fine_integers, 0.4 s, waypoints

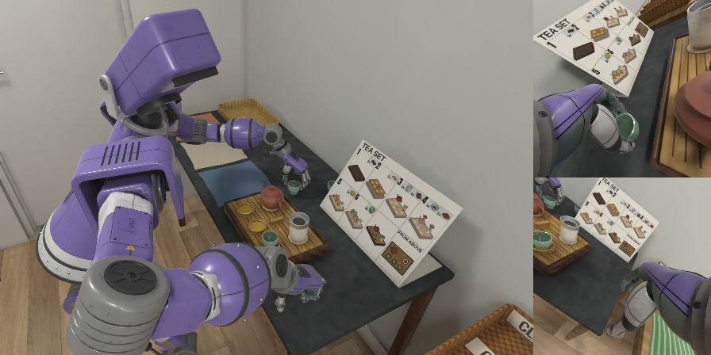R 381 -304 938, -1 0 -100, 95 32 -1, 74, tips 15 2 125, 23 92 126, 6 91 125, -10 40 66. L 551 271 820, 0 -1 -100, -86 51 -1, 45, tips 16 -14 124, 24 -74 125, 6 -74 125, -10 -41 57. Base. Camera 185 -762 1636, 19 79 -59, 98 -21 3
38114,-30448,93785,-18222,-25506,21,7417,1529,234,12461,2345,9182,12578,649,9119,12517,-979,4010,6568,55139,27095,82041,15501,-27309,130,4459,1566,-1443,12432,2411,-7425,12525,627,-7381,12529,-986,-4122,5743,0,0,0

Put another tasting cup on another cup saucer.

38113,-30454,93783,-18224,-25505,22,7440,1534,248,12465,2340,9180,12580,646,9136,12518,-985,4073,6514,53581,29590,87110,15273,-27461,118,2968,1621,-2684,12265,2292,-6956,12474,614,-6630,12346,-987,-4206,5573,-2,10,2
